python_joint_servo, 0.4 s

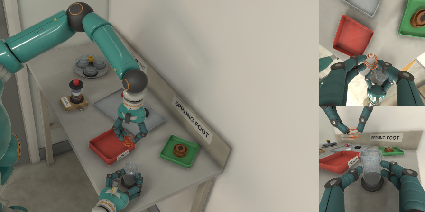R joints 61 62 -59 118 141 11 9, 517 -18 36, 54 83 -14, 84 -54 0, 39, tips 0 -29 145, 12 27 146, -12 27 146. L joints 142 51 -107 94 -62 74 35, 518 73 128, 0 1 -100, 88 -47 -1, 23, tips 0 20 146, 12 -20 147, -12 -20 147. Torso joints 381. Base. Camera 380 -722 942, 21 74 -63, 98 -17 13
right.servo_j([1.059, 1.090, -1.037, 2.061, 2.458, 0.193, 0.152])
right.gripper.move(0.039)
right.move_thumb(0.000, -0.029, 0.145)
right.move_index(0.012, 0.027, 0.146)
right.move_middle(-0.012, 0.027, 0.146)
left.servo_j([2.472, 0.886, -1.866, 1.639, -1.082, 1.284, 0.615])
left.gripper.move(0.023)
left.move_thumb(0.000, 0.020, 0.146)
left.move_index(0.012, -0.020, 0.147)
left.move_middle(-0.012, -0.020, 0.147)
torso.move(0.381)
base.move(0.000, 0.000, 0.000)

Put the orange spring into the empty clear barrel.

right.servo_j([1.062, 1.091, -1.039, 2.063, 2.460, 0.195, 0.151])
right.gripper.move(0.024)
right.move_thumb(0.000, -0.020, 0.143)
right.move_index(0.012, 0.020, 0.145)
right.move_middle(-0.012, 0.021, 0.145)
left.servo_j([2.466, 0.691, -1.816, 1.493, -1.058, 1.298, 0.608])
left.gripper.move(0.009)
left.move_thumb(0.000, 0.012, 0.143)
left.move_index(0.012, -0.013, 0.145)
left.move_middle(-0.012, -0.013, 0.145)
